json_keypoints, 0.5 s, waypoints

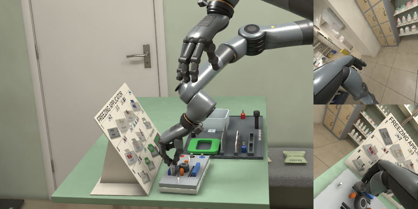R 681 -6 81, 0 -11 -99, 98 -18 2, 0, tips 17 39 124, 24 56 124, 6 54 125, -13 42 57. L 601 337 463, 0 0 -100, -71 -70 0, 96, tips 17 13 122, 29 -106 123, 6 -107 125, -18 -107 121. Camera 682 1517 748, 2 -96 -29, -100 0 -7
{"right": {"points": [681.5, 7.5, 200.3, 671.5, -3.8, 80.8, 691.2, -7.4, 81.2], "thumb": [17.0, 39.1, 123.8], "index": [24.3, 55.7, 124.3], "middle": [5.6, 53.9, 124.9], "ring": [-13.5, 41.8, 57.0]}, "left": {"points": [600.9, 336.7, 582.8, 559.8, 295.6, 462.8, 642.1, 377.4, 462.8], "thumb": [16.9, 12.6, 122.0], "index": [29.1, -106.0, 123.5], "middle": [5.6, -106.9, 124.6], "ring": [-18.0, -107.0, 121.0]}}

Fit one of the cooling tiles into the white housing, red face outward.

{"right": {"points": [676.7, -8.3, 195.1, 669.8, -8.4, 74.9, 689.4, -12.1, 75.5], "thumb": [17.7, 50.7, 120.1], "index": [24.2, 51.2, 122.8], "middle": [5.6, 47.8, 122.1], "ring": [-13.2, 41.0, 57.4]}, "left": {"points": [601.9, 336.5, 582.4, 560.7, 295.4, 462.5, 643.1, 377.2, 462.3]}}
